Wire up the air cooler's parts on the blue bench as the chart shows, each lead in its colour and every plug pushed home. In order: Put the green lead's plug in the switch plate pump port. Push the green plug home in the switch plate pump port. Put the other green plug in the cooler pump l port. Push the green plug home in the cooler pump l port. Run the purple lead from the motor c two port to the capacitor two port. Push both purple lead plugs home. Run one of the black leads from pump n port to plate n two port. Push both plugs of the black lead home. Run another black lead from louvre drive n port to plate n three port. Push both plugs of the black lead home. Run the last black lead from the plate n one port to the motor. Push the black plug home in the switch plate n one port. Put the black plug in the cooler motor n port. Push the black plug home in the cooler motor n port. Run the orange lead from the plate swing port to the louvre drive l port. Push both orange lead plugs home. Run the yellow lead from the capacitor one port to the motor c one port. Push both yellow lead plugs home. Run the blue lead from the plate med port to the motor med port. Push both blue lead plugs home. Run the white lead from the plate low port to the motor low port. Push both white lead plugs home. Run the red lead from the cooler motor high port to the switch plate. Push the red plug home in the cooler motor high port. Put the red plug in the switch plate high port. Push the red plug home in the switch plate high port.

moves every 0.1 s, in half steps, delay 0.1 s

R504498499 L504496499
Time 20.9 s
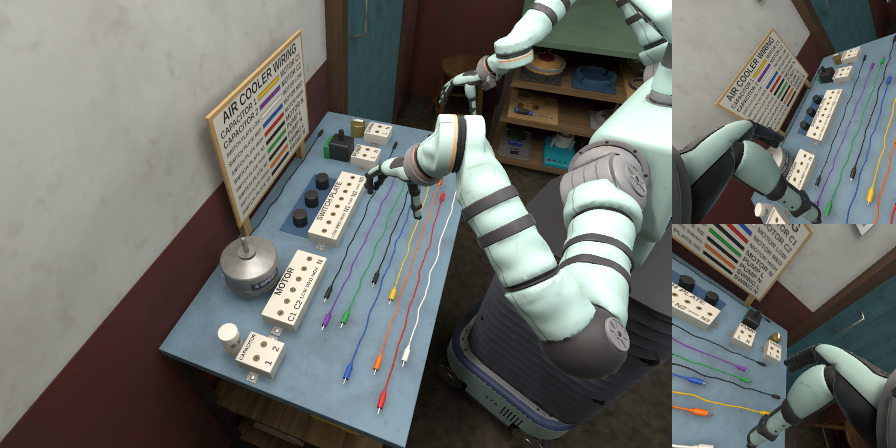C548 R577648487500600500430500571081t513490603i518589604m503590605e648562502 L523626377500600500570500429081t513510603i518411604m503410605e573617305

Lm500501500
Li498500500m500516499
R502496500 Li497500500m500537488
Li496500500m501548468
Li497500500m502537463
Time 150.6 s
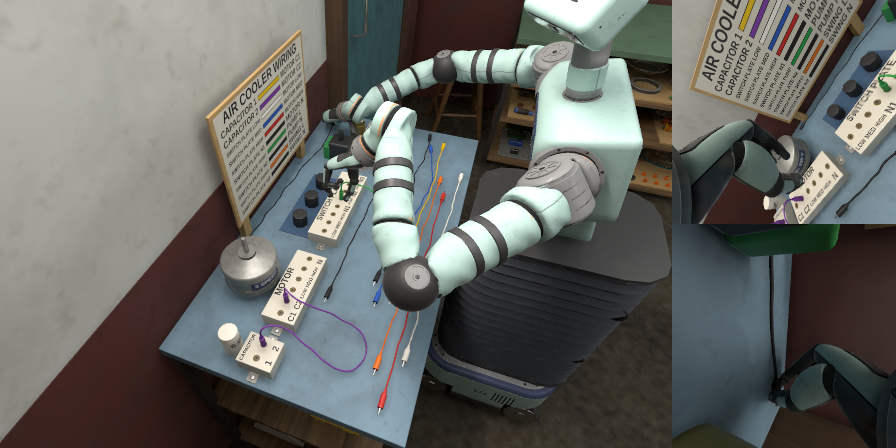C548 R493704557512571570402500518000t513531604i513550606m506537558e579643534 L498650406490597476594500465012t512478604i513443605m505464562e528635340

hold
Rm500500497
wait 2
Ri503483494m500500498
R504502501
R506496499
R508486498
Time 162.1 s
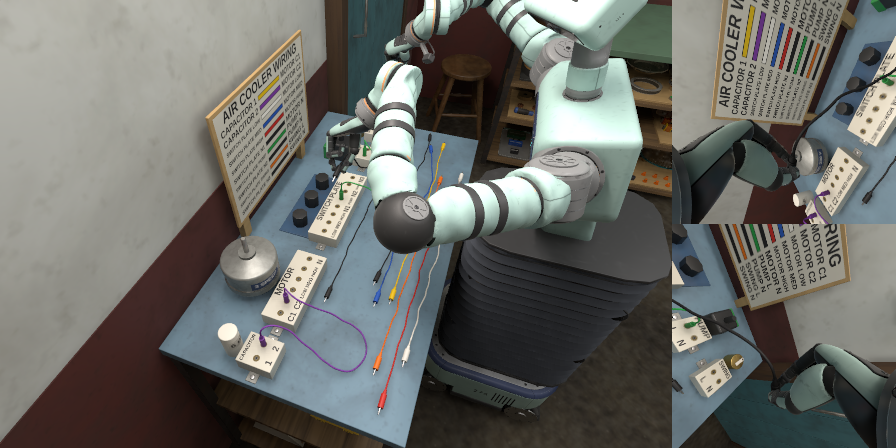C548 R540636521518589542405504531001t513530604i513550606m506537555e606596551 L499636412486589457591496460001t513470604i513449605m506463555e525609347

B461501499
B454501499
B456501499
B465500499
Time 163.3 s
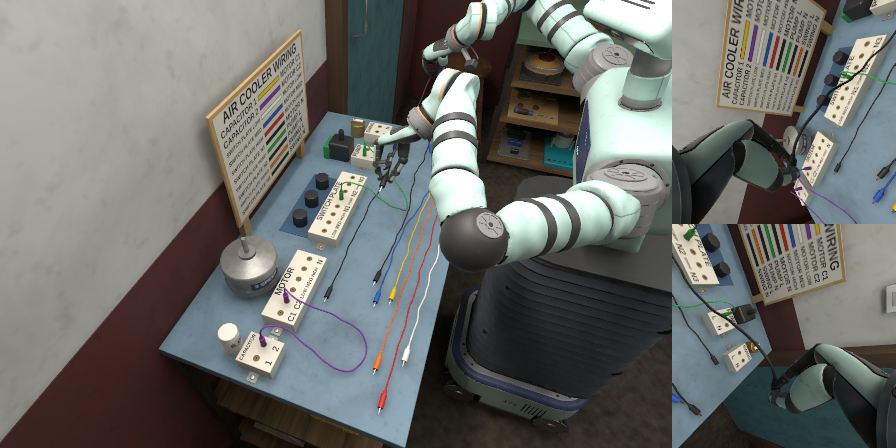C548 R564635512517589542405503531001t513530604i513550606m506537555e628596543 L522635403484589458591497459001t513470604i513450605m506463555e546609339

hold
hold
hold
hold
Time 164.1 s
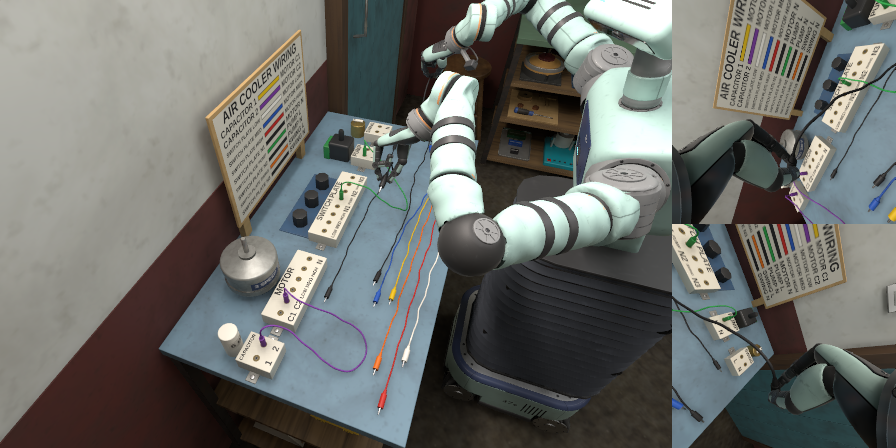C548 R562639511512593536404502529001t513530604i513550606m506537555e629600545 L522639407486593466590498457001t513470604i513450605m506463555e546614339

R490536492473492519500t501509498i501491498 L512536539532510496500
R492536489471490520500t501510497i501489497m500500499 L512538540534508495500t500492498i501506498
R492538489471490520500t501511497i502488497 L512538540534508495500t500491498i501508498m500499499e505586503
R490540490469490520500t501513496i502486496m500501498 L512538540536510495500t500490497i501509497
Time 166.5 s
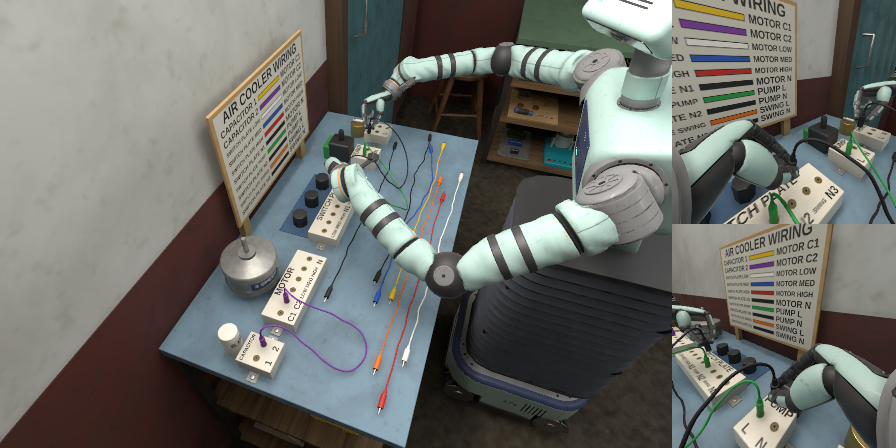C548 R521678510488570430401491508000t513531604i513550607m506538553e624642542 L502678459537571560579509440000t513469604i513450605m506462553e552663362

R498528500497500486500 L498528500494498489500
R502514498498500492500 L500514498497500494500t501490496i502510496
R502504498t502513495i502487495 Lt501491497i502509497
Rt502509497i501491497 Lt501495498i501506498
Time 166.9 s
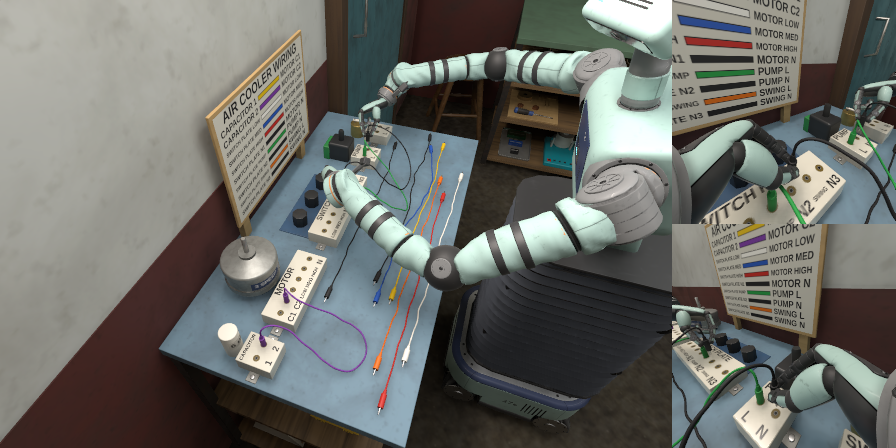C548 R520684511494569428400500508000t513531605i514549606m506538553e619644539 L501684459543569558580501440000t513469604i513450605m506462553e552663366

Rt501507498i500492498 L502496498498498500500t501495499m500500501
Rt501508498m500499501
L502496500500500500500
Rm499499502
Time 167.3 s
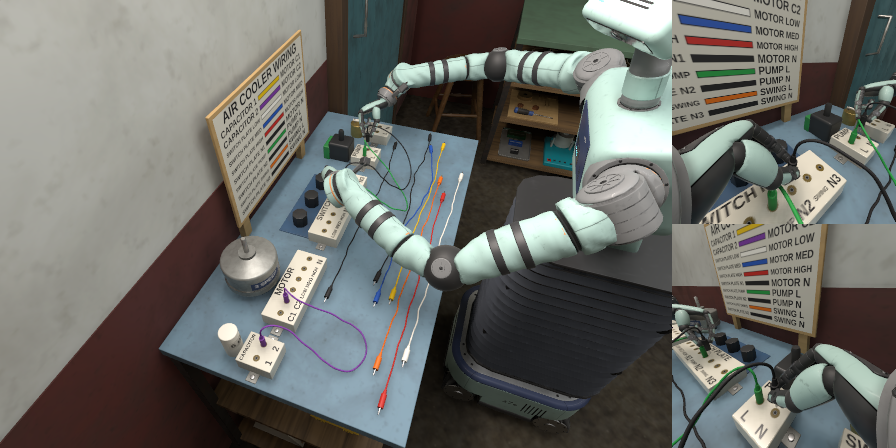C548 R520684511494569428400500508001t513531605i513550607m506538553e619644539 L501684459543570558581500441001t512470604i513450605m506462554e552663366

hold
hold
hold
R501494496 L503496495
hold
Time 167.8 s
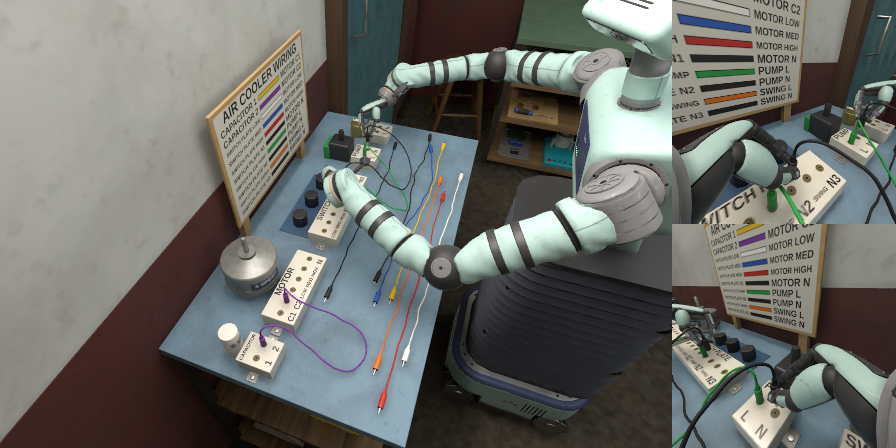C548 R520684511494569428400500508000t513531605i513550607m505537555e619644539 L501684459543570558580500441001t513470605i513450605m506462554e551663366

L502496498
hold
hold
R504498497501500506500
R506500497503500514500 L504496497500500498500
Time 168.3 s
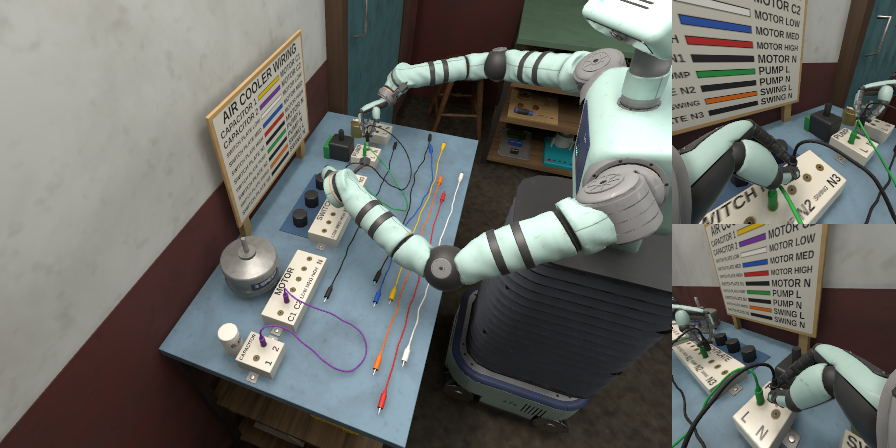C548 R520684510494569428400499508000t513531605i513550607m505537555e619644539 L501684459543570558580500441001t513470605i513450605m506462554e552663366

R507500497505500524500 L504496497499500496500
R507500497504500530500 L504496499499500496500
R507502497504500532500i502490497 L506498499499500496500
R506504497504500530500t501510496i502489496m500500499 L506498497499500496500
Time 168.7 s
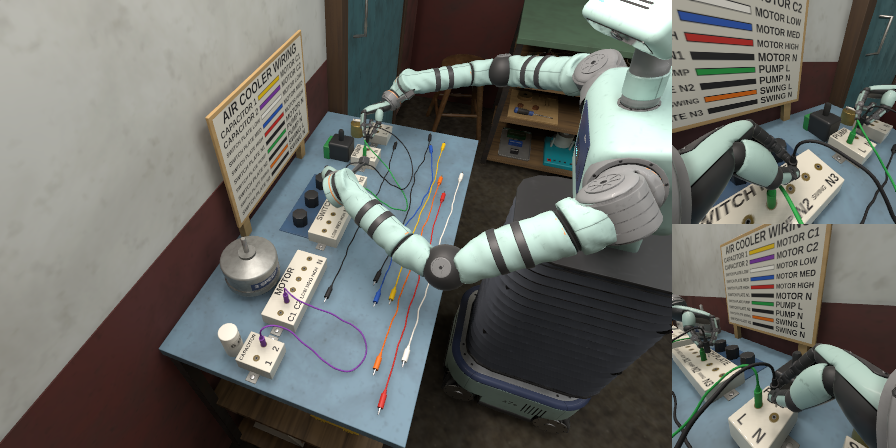C548 R521685510481569430402481508000t513531605i513550607m505537555e624649540 L501684459545569557580498440001t513470605i513450605m506462554e551662366

R505502495503500524500t501511496i502487496
R505500495501500518500t501513495i502487495m500501498 L502496498500500498500
R504498497502500510500t501509497i501491497
Ri501492497
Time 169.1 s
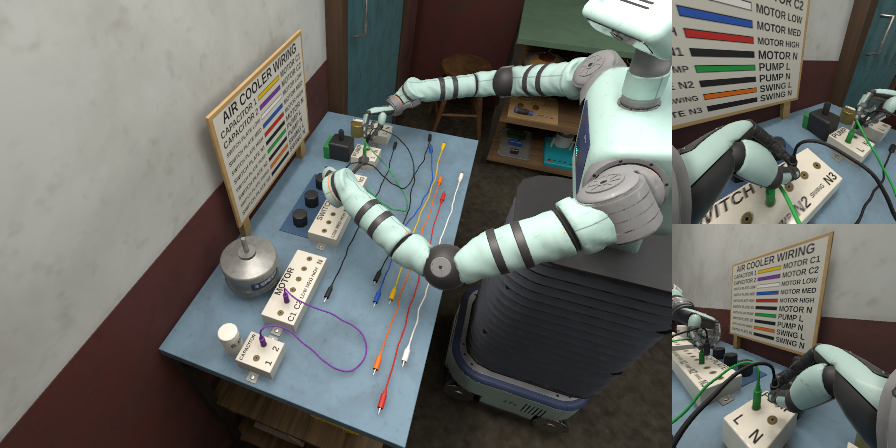C548 R521686510470566432407465507000t513531605i513549606m505538554e629658538 L501684458546568557580496440001t513470605i513450605m506462554e551662366

Rm500500501
Rt500508498
hold
R502496498499500496500
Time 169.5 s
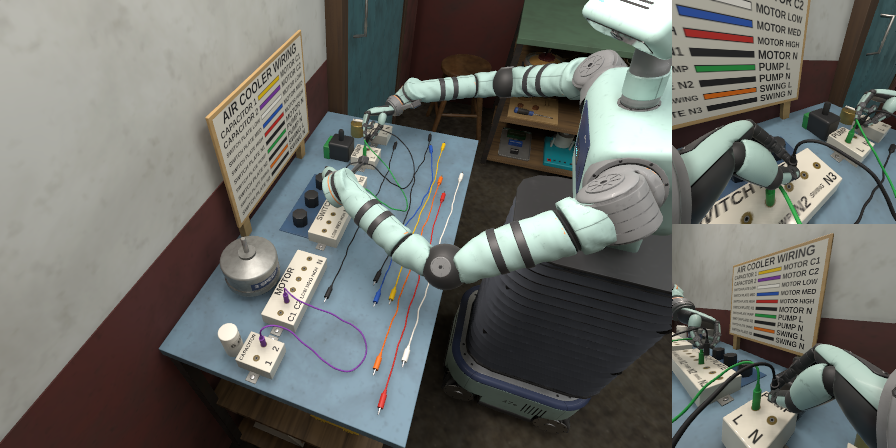C548 R521686510470566432407465507001t513530605i513550606m505538554e629658538 L501684458546568557580496440001t513470605i513450605m506462554e551662366

R500494500498500488500e485478505
R500490500497500482500
R500490500495500476500
R498490500495500474500 L502496500
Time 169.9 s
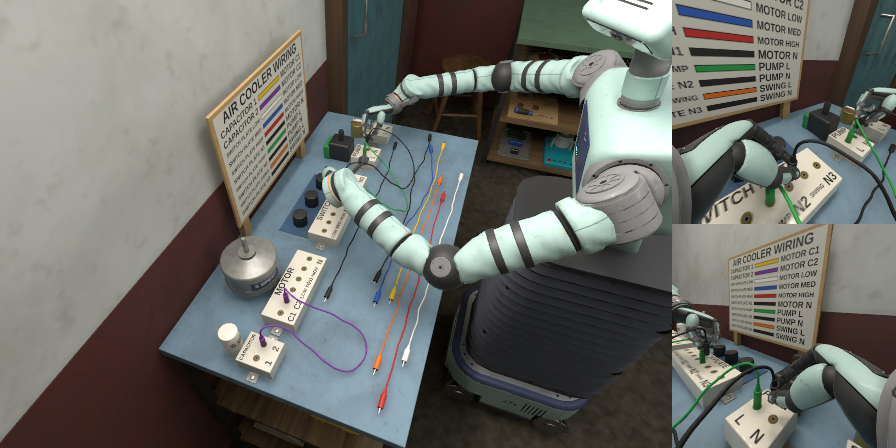C548 R521685510478568430403477508001t512530605i513550606m505538554e626652540 L501684458546568557580496440001t513470605i513450605m506462554e551662366

R498490500495500476500t502509497
R500490500498500480500
R502492500499500484500i501492498
R502494500m500499501
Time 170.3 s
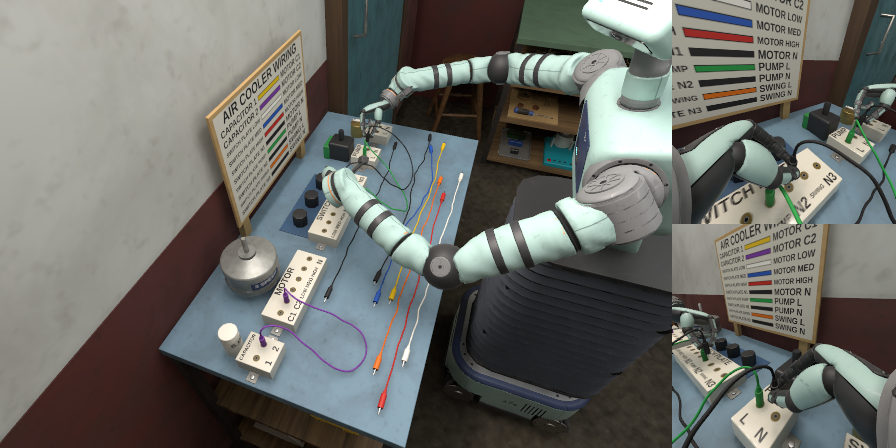C548 R521684510488569428401491508001t513531605i513550606m505538554e622647540 L501684459546568557580496440001t513470605i513450605m506462554e551662367

hold
hold
hold
R504504497 L502502498
